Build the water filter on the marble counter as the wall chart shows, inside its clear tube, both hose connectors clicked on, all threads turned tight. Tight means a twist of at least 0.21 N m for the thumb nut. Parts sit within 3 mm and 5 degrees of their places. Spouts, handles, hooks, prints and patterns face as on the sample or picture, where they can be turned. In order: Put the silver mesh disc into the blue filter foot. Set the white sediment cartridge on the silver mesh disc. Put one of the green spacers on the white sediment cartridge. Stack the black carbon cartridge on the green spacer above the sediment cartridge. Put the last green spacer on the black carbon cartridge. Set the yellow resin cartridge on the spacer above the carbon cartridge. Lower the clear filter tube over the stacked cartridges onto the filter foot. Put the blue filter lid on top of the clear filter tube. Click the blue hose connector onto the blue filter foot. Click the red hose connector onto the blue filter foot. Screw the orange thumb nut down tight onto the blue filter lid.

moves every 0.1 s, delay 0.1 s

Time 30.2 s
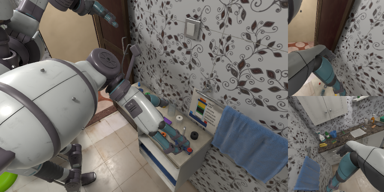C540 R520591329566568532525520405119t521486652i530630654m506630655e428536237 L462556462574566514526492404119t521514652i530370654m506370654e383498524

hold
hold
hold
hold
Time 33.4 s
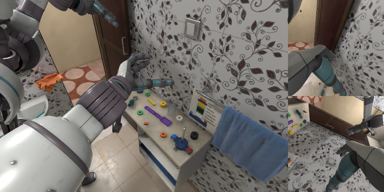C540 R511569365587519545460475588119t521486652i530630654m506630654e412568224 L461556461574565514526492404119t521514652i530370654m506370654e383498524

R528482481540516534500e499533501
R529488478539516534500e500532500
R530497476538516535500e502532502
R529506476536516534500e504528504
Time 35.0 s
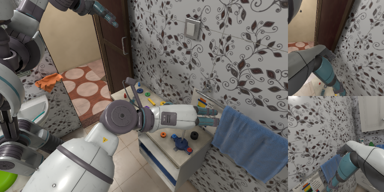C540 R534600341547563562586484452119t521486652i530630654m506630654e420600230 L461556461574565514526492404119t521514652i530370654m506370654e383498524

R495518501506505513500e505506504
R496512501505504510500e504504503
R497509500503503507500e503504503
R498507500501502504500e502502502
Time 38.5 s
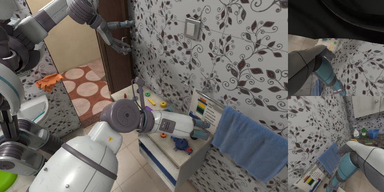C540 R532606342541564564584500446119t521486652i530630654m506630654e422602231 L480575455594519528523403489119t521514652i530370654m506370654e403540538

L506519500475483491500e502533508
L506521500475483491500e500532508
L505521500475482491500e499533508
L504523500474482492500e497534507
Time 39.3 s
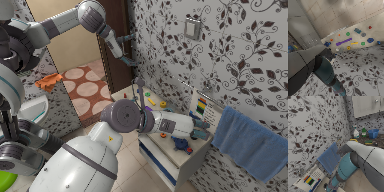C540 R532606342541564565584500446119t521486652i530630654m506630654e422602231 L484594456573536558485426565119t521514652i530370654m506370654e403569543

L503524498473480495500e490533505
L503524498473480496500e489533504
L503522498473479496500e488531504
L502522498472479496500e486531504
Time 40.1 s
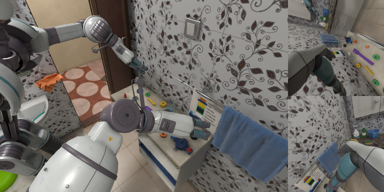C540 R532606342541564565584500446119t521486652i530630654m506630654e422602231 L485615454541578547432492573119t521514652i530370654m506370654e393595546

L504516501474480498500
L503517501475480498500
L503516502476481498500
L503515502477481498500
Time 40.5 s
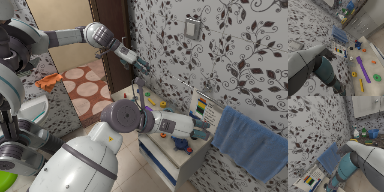C540 R532606342541564565584500446119t521486652i530630654m506630654e422602231 L486623453531592524413517546119t521514652i530370654m506370654e385606546

L503513504477482498500
L502512505478482498500
L502512506478483499500
L502512506479484499500
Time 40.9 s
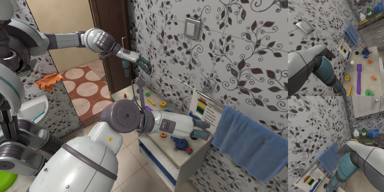C540 R532606342541564565584500446119t521486652i530630654m506630654e422602231 L488630454528596496405529508119t521514652i530370654m506370654e376614547

L502510507480484498500
L502509507481484498500e481512499
L501509508482485499500e482509499
L501509509483486499500e483510499
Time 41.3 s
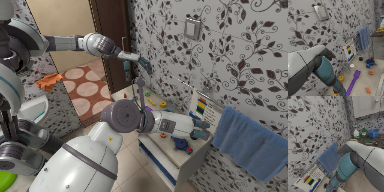C540 R532606342541564565584500446119t521486652i530630654m506630654e422602231 L489633456532592478406528480119t521514652i530370654m506370654e368619546

L501509509484487498500e483510499
L500508509485488498500
L500505509486489498500
L500507509486489499500
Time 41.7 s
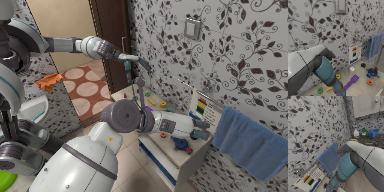C540 R532606342541564565584500446119t521486652i530630654m506630654e422602231 L489636460539584463412521457119t521514652i530370654m506370654e361623546

L500506508487490499500e487505499
L499505508489491499500e488502500
L499505508490492499500e489503500
L499506507490492499500e489504499
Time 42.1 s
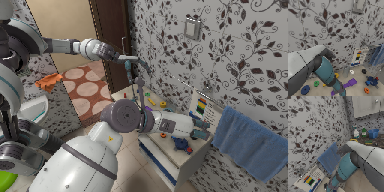C540 R532606342541564565584500446119t521486652i530630654m506630654e422602231 L490639463547575453421511440119t521514652i530370654m506370654e355625546

L499504507491493499500e490504499
L499503507493494499500e491503499
L499504506494495499500e493503499
L499501505494495499500e494501500
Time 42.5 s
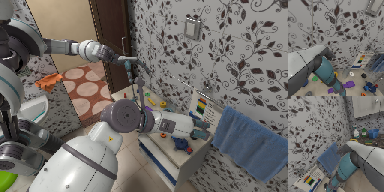C540 R532606342541564565584500446119t521486652i530630654m506630654e422602231 L489640466552569449427505432119t521514652i530370654m506370654e351626545

L499503504495496500500
L499502503497497500500
L499501502498498499500
L500501501498499499500
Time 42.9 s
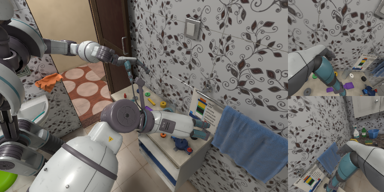C540 R532606342541564565584500446119t521486652i530630654m506630654e422602231 L489641468555565448430501428119t521514652i530370654m506370654e349627545

L500501501
hold
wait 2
Lm500501500
Li497500500m500518500
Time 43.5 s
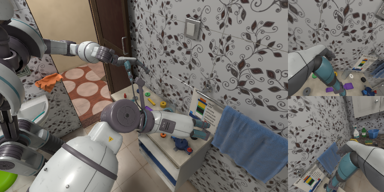C540 R532606342541564565584500446119t521486652i530630654m506630654e422602231 L489641468555564447431500428119t521514652i530370654m506370654e349627545

Li495500500m500550485
Li493500499m502567457
Li494500499m503554442
Lm503526455
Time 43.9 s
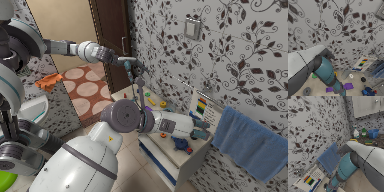C540 R532606342541564565584500446119t521486652i530630654m506630654e422602231 L489641468555564447431500428089t521514652i523371653m507439615e349627545

hold
Lm500501494
Lm500500498
hold
L499504502500501501500t500497501i500510502
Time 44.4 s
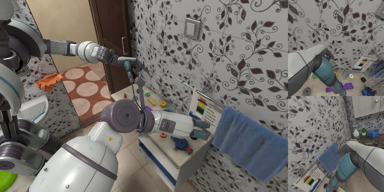C540 R532606342541564565584500446119t521486652i530630654m506630654e422602231 L489641468555564447431500428085t521514652i521371653m509445593e349627545

L497512507501503501500t500493501i500514502
L494523512503505502500t500490501i500515501
L491533517504507503500t500489500i500512500
L489539521504509503500t500490500i500511500e480478509
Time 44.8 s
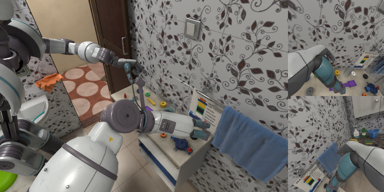C540 R532606342541564565584500446119t521486652i530630654m506630654e422602231 L487650473550568446426501433066t522504653i521388654m509445593e343623547

L489541522504510503500t500490500i500511496e482477509
L489541522504510503500t500489500i501511490e486481506
L489542522504510503500t500490499i502510485e490484505
L489543522505510504500t500490494i501504492
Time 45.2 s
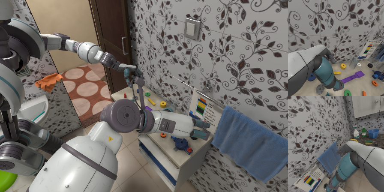C540 R532606342541564565584500446119t521486652i530630654m506630654e422602231 L482669482538573444416502445046t522491653i523403645m509445593e337614551

L489542522505509504500t501489486i501503492
L489541522505509503500t502489485i500500499
L489542522505509503500t501489497i501508495m500500498
L490538520504509503500t499503503i500501498m499500500
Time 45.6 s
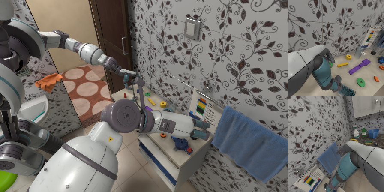C540 R532606342541564564584500446119t521486652i530630654m506630654e422602231 L477688492527579445409501458030t524477640i524407639m509445593e337611552

L492531516503507503500t500500495i500500497m500500501
L495521511502505502500t500497496i500502501m500500499
L497512506502503501500t501485494i501511498m501501496
L498504503501501501500t501500496i500499499m500501500
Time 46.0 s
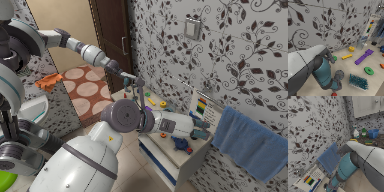C540 R532606342541564564584500446119t521486652i530630654m506630654e422602231 L474698497520582446406500466019t524470637i525415636m509446590e339609553

Lt501498496i500500498m500500501
L500500500t500508497i499492500m500499503
Lt500504499
hold
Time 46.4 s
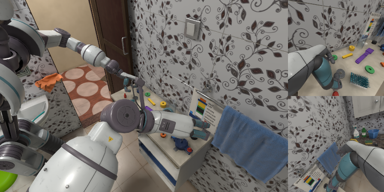C540 R532606342541564565584500446119t521486652i530630654m506630654e422602231 L474698497519582446406500466028t524475634i524408635m509445593e339609553

hold
L502508495
L503517491
L503522488
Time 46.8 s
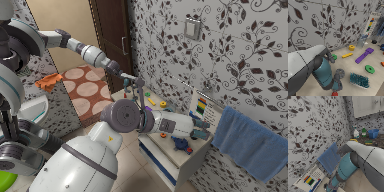C540 R532606342541564564584500446119t521486652i530630654m506630654e422602231 L475702495519582446406500466030t524476634i524407635m509445593e340613552

L504521488t500499500i500502500
L504519489t500496500i501505500e507516494
L504515491
L503508495t500496500i501505500
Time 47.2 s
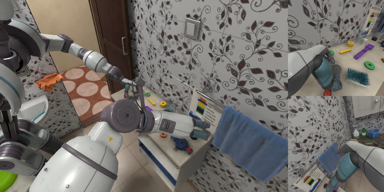C540 R532606342541564564584500446119t521486652i530630654m506630654e422602231 L477710491519582446406500466025t524473634i525411635m509445593e343620549

Lt500496500i500505500
Li499500500
Lt500500499i500502499m500500499
Lt500499498i500503498m500500497
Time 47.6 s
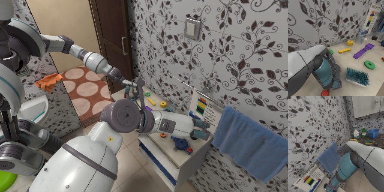C540 R532606342541564565584500446119t521486652i530630654m506630654e422602231 L477711490520582446406500465022t524472634i525413635m509445593e343621548

Lm500501496
Lt500497499i500504499m500500496
L500499500t501496499i501504499m500500496
L500496499i501505499m500500496
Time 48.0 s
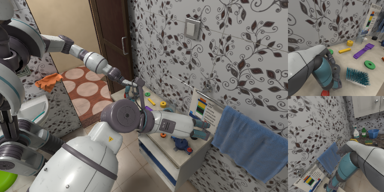C540 R532606342541564565584500446119t521486652i530630654m506630654e422602231 L477710490519582446406500465022t524472633i525413635m509445588e343621548

L501488498t501495499i501506499m500500496
L503479496t500494498m500500496
L509468489t500495499m500500496
L514461482t500496499i500504499m500500497
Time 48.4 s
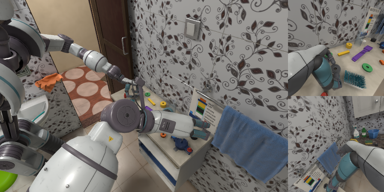C540 R532606342541564565584500446119t521486652i530630654m506630654e422602231 L478702488520582446406500465022t524472634i525414636m509445583e343618549

L517459477500499500500m500499497
L519458475i501505498
L520458473t500495498i501506498m500499498e519502499
L521459473500499500500t500494498i501507498e523503498
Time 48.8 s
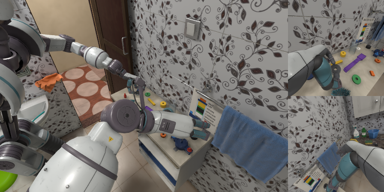C540 R532606342541564564584500446119t521486652i530630654m506630654e422602231 L486683477520582446407500464022t524471634i525414635m509444580e349619549

L522462471t501493497i501508497m500500499
L523466468t501492497
L526471464500499500500i502509496
L528476462
